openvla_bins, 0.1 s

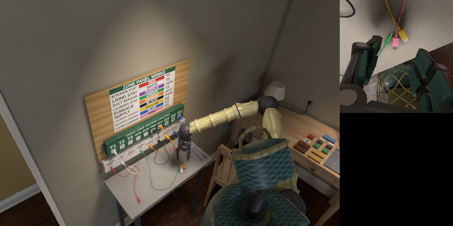R 87 289 1553, -5 80 60, 100 7 0, 54. Camera 1332, 5 -78 -63

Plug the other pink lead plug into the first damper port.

126 138 139 129 120 121 123
